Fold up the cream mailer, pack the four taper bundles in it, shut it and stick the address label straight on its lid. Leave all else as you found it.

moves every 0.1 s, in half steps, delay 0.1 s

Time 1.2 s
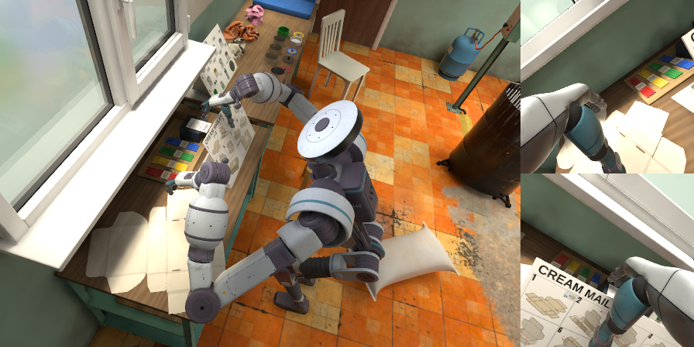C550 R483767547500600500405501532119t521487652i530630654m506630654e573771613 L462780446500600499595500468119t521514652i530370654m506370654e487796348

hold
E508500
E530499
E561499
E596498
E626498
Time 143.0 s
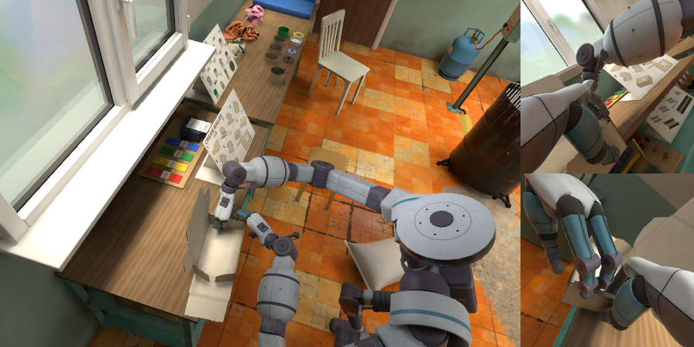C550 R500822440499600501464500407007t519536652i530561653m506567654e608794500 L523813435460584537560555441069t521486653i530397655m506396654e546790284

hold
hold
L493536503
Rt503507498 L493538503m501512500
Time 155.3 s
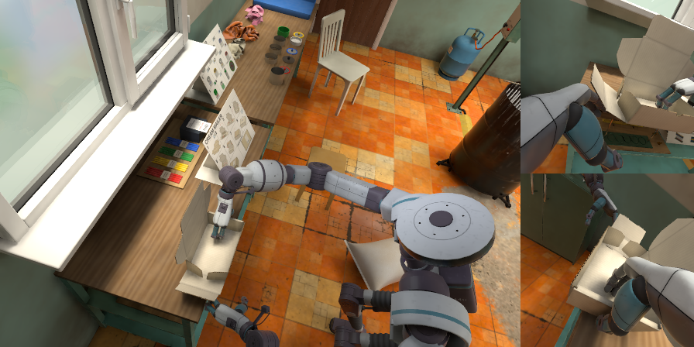C550 R499824436502600503468503405053t522521653i530594654m506594654e604794497 L510823359502569572600502495093t521499653i530385654m505386654e586761219

Ri499511502 Le489476505
Rt500507499 Le491480504
R499534498 L496502506e489478505
Rt500507499i500511501 Le489476505
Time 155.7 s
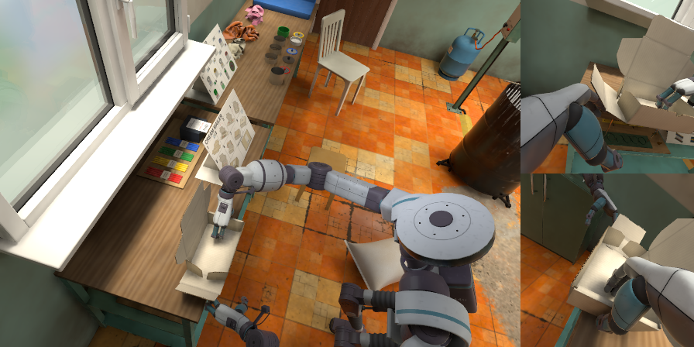C550 R499824436502600503468503405052t521522653i530594655m506594654e604794497 L510823359502569572600502495093t521499653i530385654m505386654e584757220

Le489474505
Le488476508
Le489472505
Le488474508
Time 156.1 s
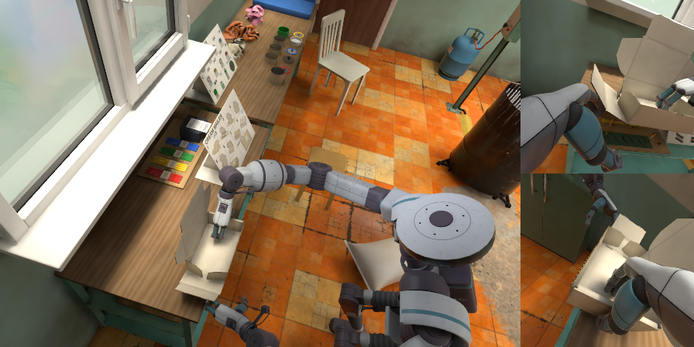C550 R499824436502600503468503405052t521522653i530594655m506594654e604794497 L510823359502569573600502495093t521499653i530385654m505386654e582752220

hold
Ri500512501
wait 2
Li503500501
R499536498 L495498509499502503500
L488492521500496504500
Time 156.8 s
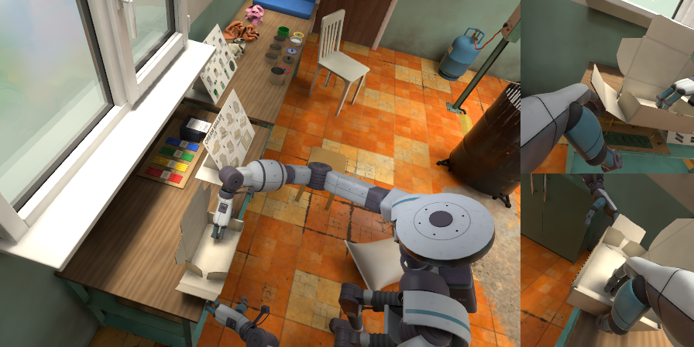C550 R499824436502600503468503405052t521522653i530594655m506594654e604794497 L510823359502569573600502495093t521499653i530385655m505386654e582751221

R499538498t501507499 L478484537502490508500
R499540498 L471480547503488510500i504499500
L470482554503488510500
Rt499510498i502514502 L469486557503490512500e454512542
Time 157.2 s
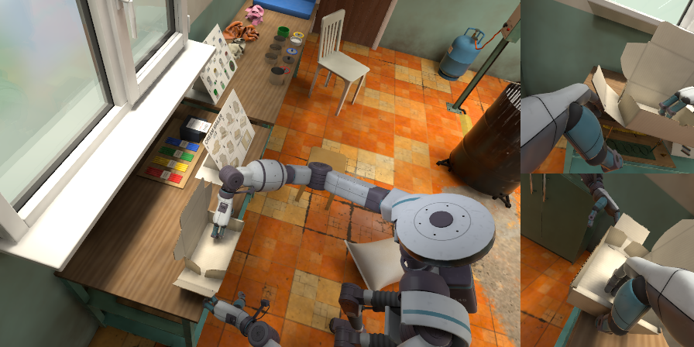C550 R499824436501600502467502406054t523519654i528593654m506594654e605794498 L505819363491567574600506506094t521499653i528384655m505386654e577754225

Rm500501500 L471488560502490513500i506502500e451512546
R503546492t498513498 L475484563502494513500i507504500
Rt497514498i503515502 L477480564499496512500i507505501
Rt498508499i502504501m500499500 L485472562496500515500i508507501
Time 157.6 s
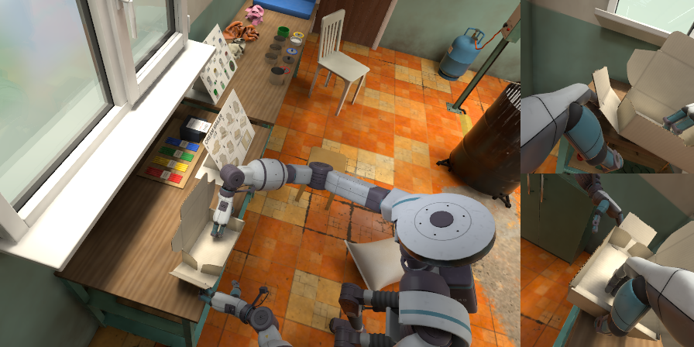C550 R499824436500600500466500406053t523521653i528595655m506594654e606795498 L499815373479562575598513517094t521499653i530383654m505386654e568757233

Rt500502500i501492499m500497500 L490470545493498519500i503504501
Rt500505500i500487499m500496500 L498480523
hold
Rt500507500i500491500m500499500
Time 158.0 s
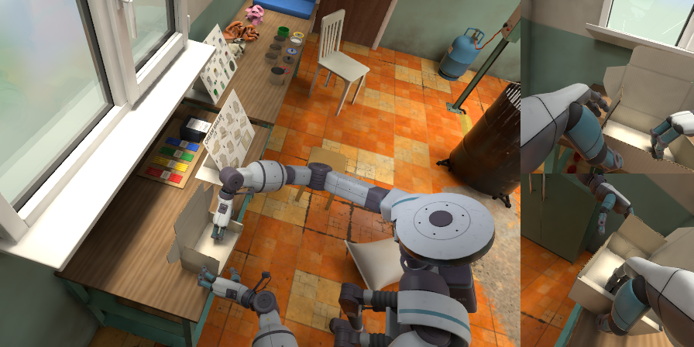C550 R499825435501600502467503406053t522521653i530597654m506591654e605794497 L497810380472563573596522518092t521499653i534387655m505386654e564758238

Rt500507500m500501500 Li500501500
Rt500504500i500494500 L496504500500504500500
Rt500503499i500495500m500502500 L487506495500516500500i499500500
Rt500502499 L479504492498530501500i499500500e518482478
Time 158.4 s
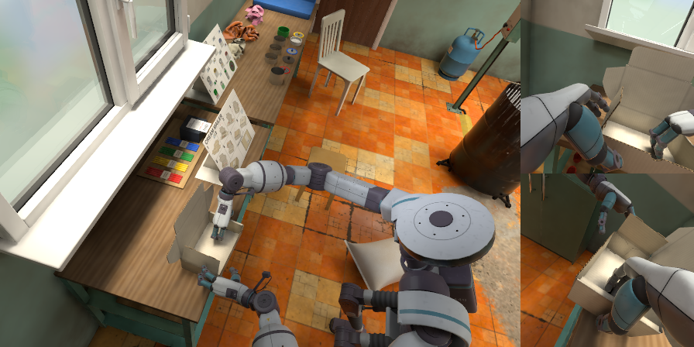C550 R499825435501600503467503406053t522521653i529597654m506591654e605794497 L497810380473562573596522517092t521499653i534386655m505386654e565758237

Rt500502500 L479504497495530503500i498500500e509472487
Rt500505500i501494500 L486504507488522503500i498500500e495470503
Rt500508500i501493500m500499500 L494502516476508505500i497500500
Rt500509499i501492500 L498498519467500505500
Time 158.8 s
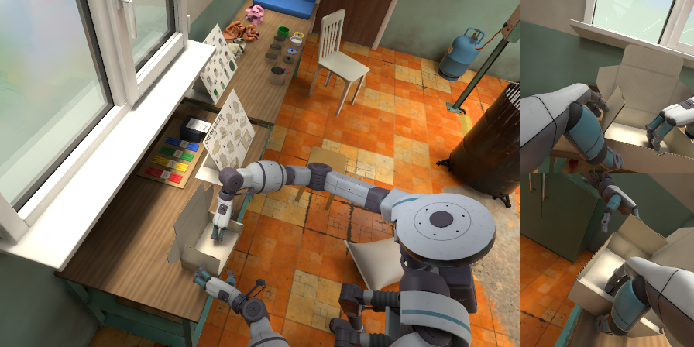C550 R499825435501600503467503406054t521520653i529596654m506593654e604794497 L495810379484566573597525499093t521499653i531386655m505386654e565752236

L501496520460494504500
Rt500508499i500493500 L501498520457494503500e459436553
Rt500506499 L501498520458496505500e459438562
Ri500494500 L501500520458498505500i502501501e460438565
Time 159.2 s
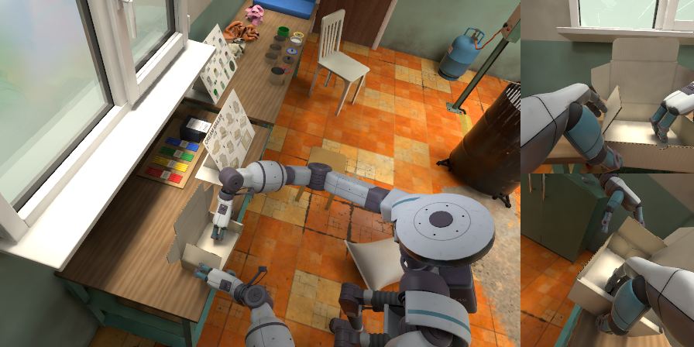C550 R499825435501600503467503406053t521521653i529596654m506592654e605794497 L494809381479582553596527497093t521499653i528385654m506386654e557741245

Rt500505500 L501504520457500503500i503501501
Rt500505500 L499506521457502503500
Rm500501500 L499506521457504503500i504501500
Re497502499 L499508521457504503500e466444578
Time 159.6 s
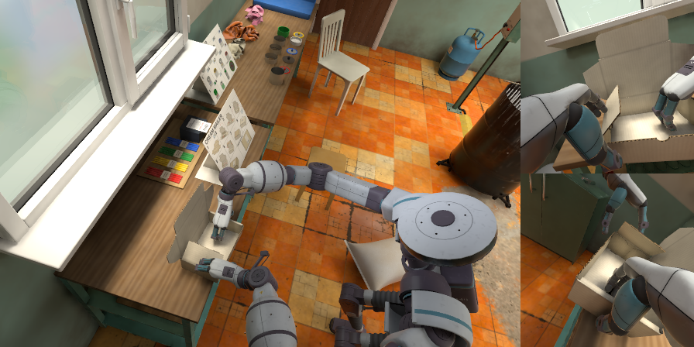C550 R499825435501600503467503406054t521520653i529596654m506592654e605793497 L494809382475592529595529490093t521499653i528385655m506386654e550731257

L500510522456504501500
L501514521456504501500i503502500
Ri501494500m500499500 L501516520464508499500
L501516515472514498500i502503501
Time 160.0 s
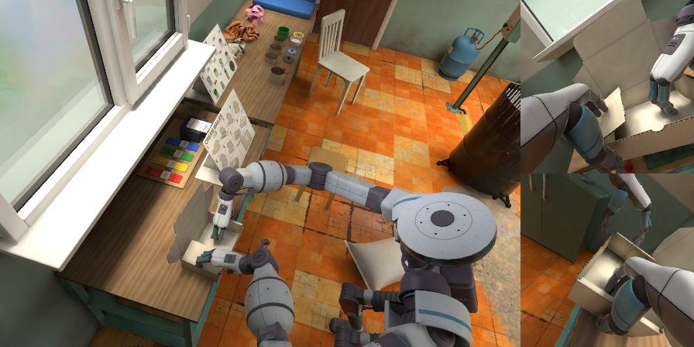C550 R499825435501600503467503406054t521520653i529596654m506593654e605793497 L494809385473596503594527480094t521499653i531384654m505386654e545722272

L500512513488524494500i501503501e503486501
L501510511501534493500e514494469
L497512504505538487500i500503500
L494512501503538483500i499500500m501501501e518514449
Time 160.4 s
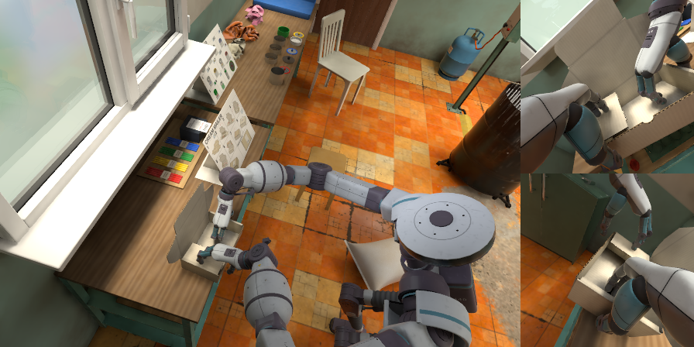C550 R499825435501600503467503406054t521520653i529597654m506592654e605794497 L495810387476597501590523462093t521499653i532387655m505384654e546720269

Rm500501500 L493514499501536479500i498499500e515524453
R500532504t500504499 L495516498499536479500m502501501e512514465
L494518492497536479500e510502480
L493518490493536481500i500499499e507502486
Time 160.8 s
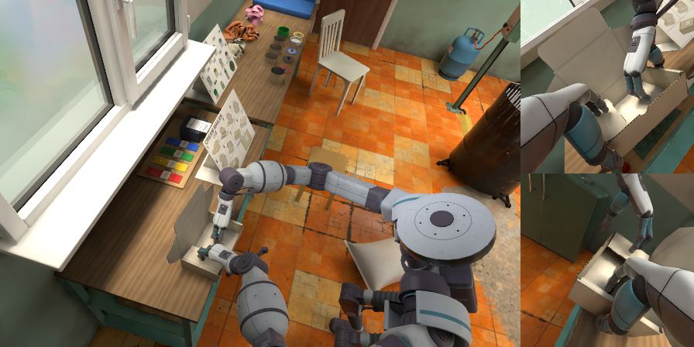C550 R499825435501600503467503406054t521520653i529596654m506592654e605794497 L495811387488599505579513440093t521499653i530386655m506384654e549722263

Rt500507500i500493500m500499500 L496522487490536483500e503496496
Rt500508499i500492500 L495520485488534484500m500503501e500500500
Rt500509499 L497516488492522488500e498508501
Rt500508499 Lm499504500
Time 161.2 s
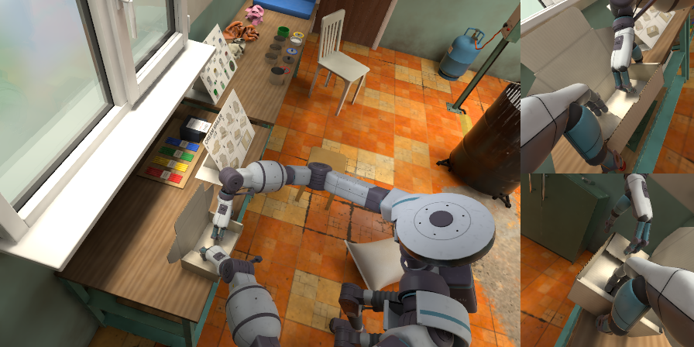C550 R499825435501600503467503406053t521521653i529596654m506592654e604794497 L495814384498600501563502422094t521499653i530385654m507383655e549723262

Rt500507500i501492500
Rt500506500i501493500
Rt500505500 Lm499504500
Rt500504499i500494500m500501500 L497506499498500496500t500498500i500504500m499503500
